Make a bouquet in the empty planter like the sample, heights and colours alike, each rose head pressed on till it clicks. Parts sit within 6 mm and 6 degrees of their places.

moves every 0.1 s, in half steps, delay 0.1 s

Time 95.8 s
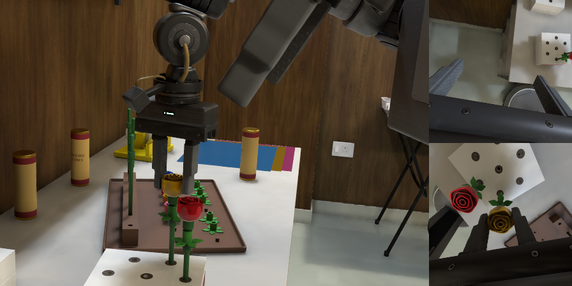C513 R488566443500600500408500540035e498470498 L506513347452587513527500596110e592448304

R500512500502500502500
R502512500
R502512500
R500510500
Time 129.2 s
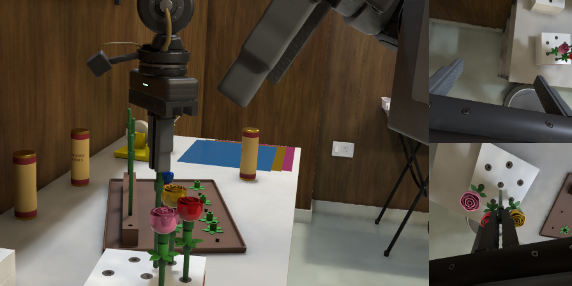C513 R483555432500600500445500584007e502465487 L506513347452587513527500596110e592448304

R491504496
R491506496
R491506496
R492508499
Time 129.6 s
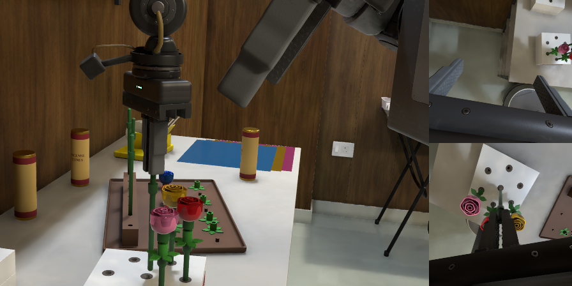C513 R481556431500600500445500584007e502466486 L507513347452587513527500596110e592448304

R496508499
R500510500
R500512500
R500512500
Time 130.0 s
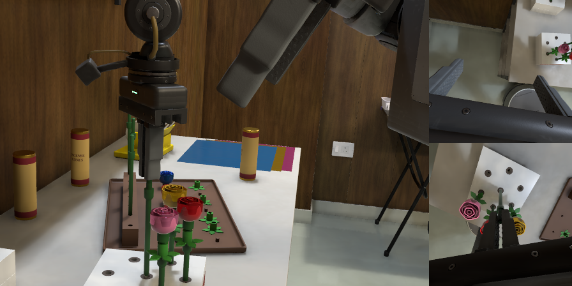C513 R480558431500600500445500584007e502468486 L506513347452587513527500596110e592448304

R500512500
R502512502
R502512502
R500512502
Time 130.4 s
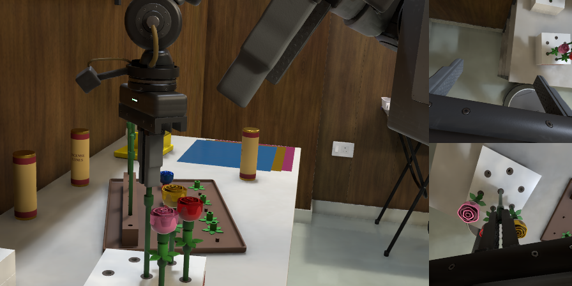C513 R480560431500600500445500584007e501469486 L506513347452587513527500596110e592448304

R500512500
R500512500
R500512500
R500512500
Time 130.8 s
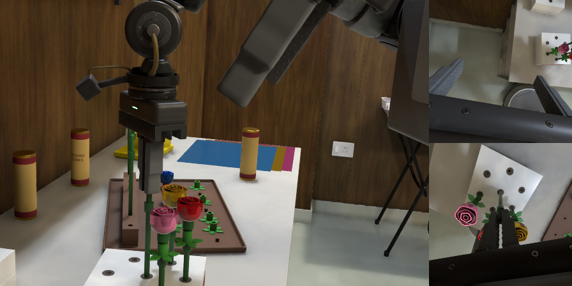C513 R480563431500600500445500584007e501471485 L506513347452587513527500596110e592448304

R500512500
R500512500
R500512500
R500512500
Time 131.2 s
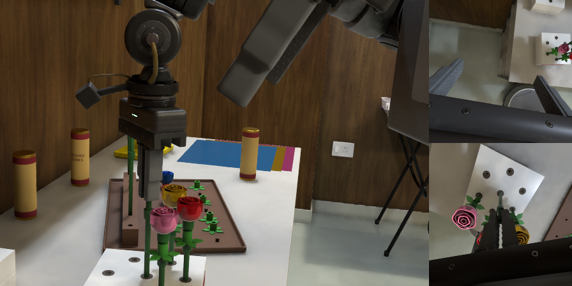C513 R480565431500600500445500584007e500473485 L506513347452587513527500596110e592448304

R500510500
R500508500500500500519
hold
hold
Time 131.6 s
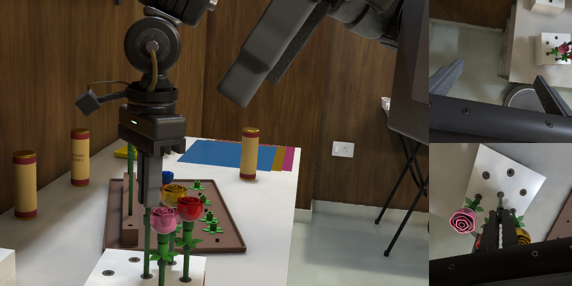C513 R480567431500600500445500584012e500474485 L507513347452587513527500596110e592448304

hold
hold
hold
hold
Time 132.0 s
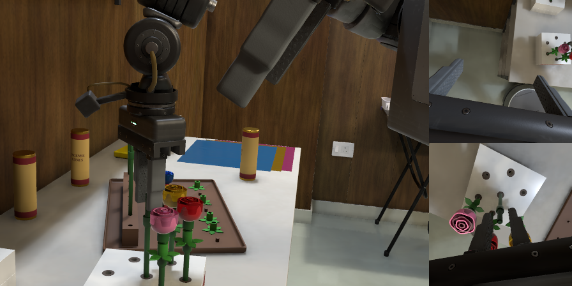C513 R480567431500600500445500584026e500474485 L506513347452587513527500596110e592448304

hold
R500478500
R502454502
R503444507500498500500
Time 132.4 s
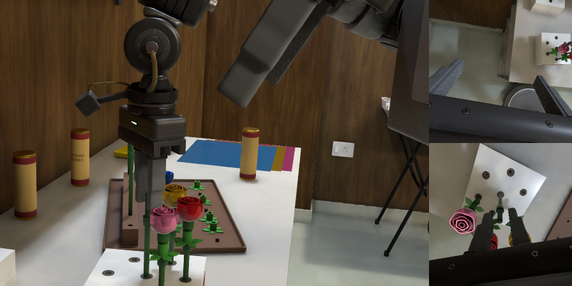C513 R480565431500600500445500584026e501471485 L506513347452587513527500596110e592448304

R505452517500496500500
R512468543500492500500
R519486571500488500500
R523506594500486500500
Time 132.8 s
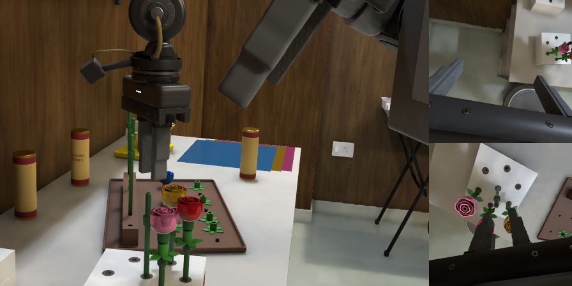C513 R482556436500600500442500581026e501465494 L507513347452587513527500596110e592448304

R527520605500484500500e492494598
R531528607500482498500e496500599
R531532607500482498500e498508597
R530538603500484498500e500514598
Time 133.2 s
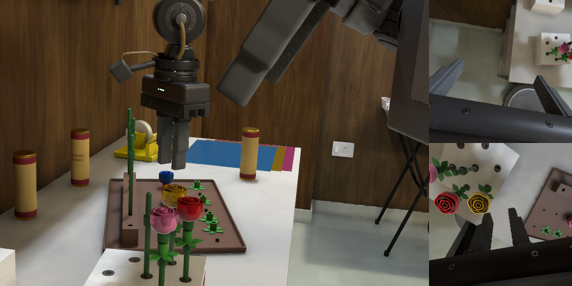C513 R488560457500600500433500574026e500465514 L506513347452587513527500596110e592448304

R528540601500484500500
R530544603500484500500
R528546603500484500500
R528548601502484498500
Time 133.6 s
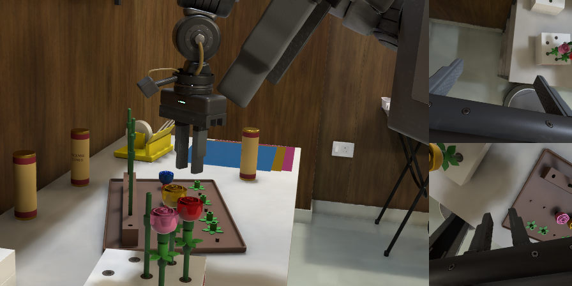C513 R494569478500600499425500566026e501470533 L506513347452587513527500596110e592448304

R528550599502482500500
R527554595500482500500e521556593
R527558595500484500500e527568597
R525562592500484500500e535580598
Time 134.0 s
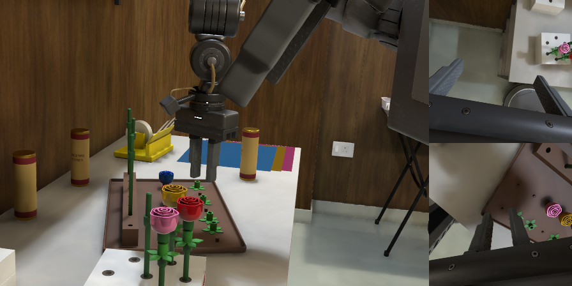C513 R499578495500600500418500557026e504477547 L506513347452587513527500596110e592448304

R524566588500484500500
R519568571500486500500
R513566549502488500500e521556539
R508556524502492500500e512556523
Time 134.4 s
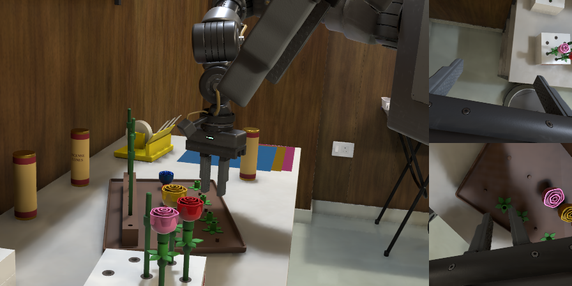C513 R504593513500600499412500547026e513494566 L507512347452587513527500596110e592448304

R502542509
R500524500
hold
R500500500
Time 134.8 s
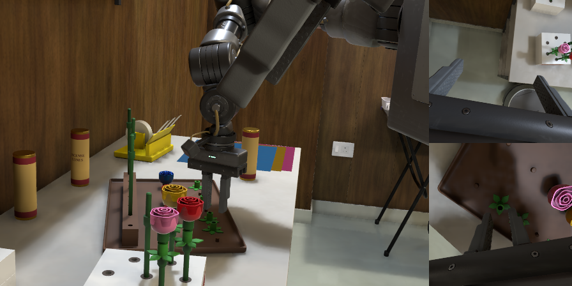C513 R505600515500600500411500545026e513500567 L506513347452587513527500596110e592448304

hold
hold
R500522500
R500544500
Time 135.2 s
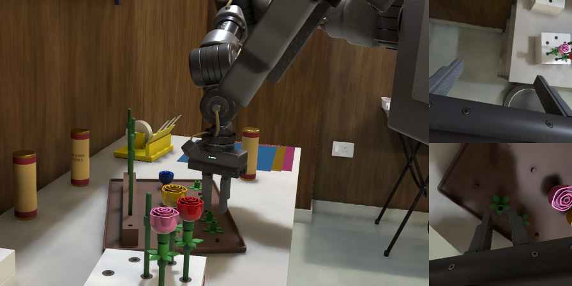C513 R505600515500600500411500545026e513501567 L507513347452587513527500596110e592448304

R502548500
R500534500
R500518500
hold
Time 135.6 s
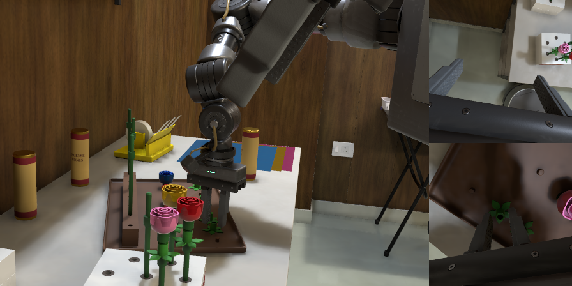C513 R505609515500600500411500545026e512506565 L506513347452587513527500596110e592448304

hold
R500500500500500500485
R500500500
hold
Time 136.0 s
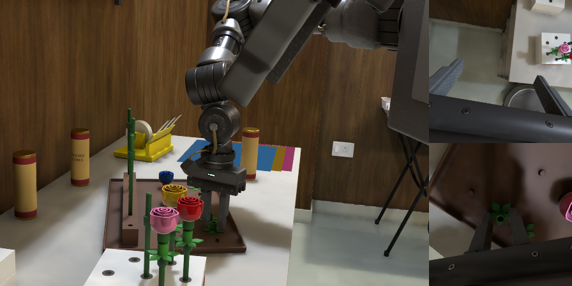C513 R505609515500600500411500545022e512506565 L507513347452587513527500596110e592448304

hold
R500496500
R500482498500500500497
R498462491500502500497
R491444470500506500497
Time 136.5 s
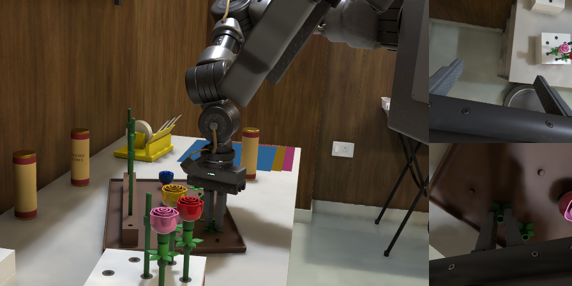C513 R505607515500600500411500545013e512504566 L506513347452587513527500596110e592448304

R485432448500512500497
R481426427500514500497e462448440
R479424419500516500497e461444428
R476426412500516500497e462444422
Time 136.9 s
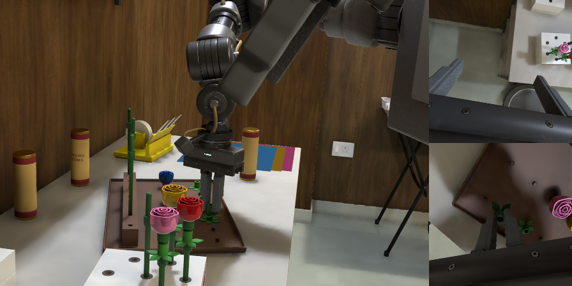C513 R502593504500600500415500552013e506494555 L507513347452587513526500596110e592448304

R477428414500516498497
R476430412500516500497
R476430410500516500497
R476432410500516500497e486432412
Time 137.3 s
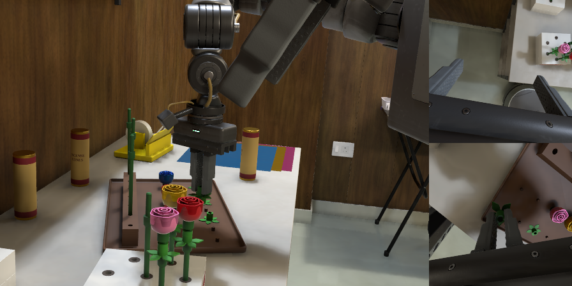C513 R497579486500600500421500562013e500484539 L506513347452587513526500596110e592448304

R475432408500516500497e492428411
R475432408500516500497e497440410
R476434408500516500497e499456418
R475434408500516500497e506448414
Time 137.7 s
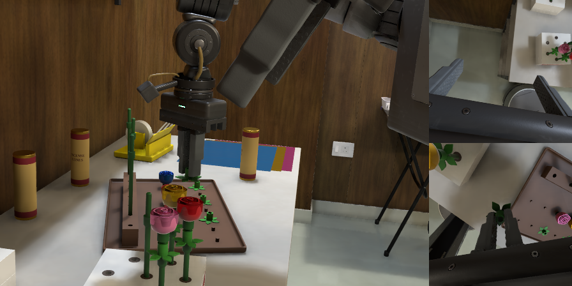C513 R492565468500600500429500570013e498472522 L507513347452587513526500596110e592448304

R473436405498516500497e515442409
R473438405500516500497e517450410
R475442406500516500497e517466410
R475444406500516502497
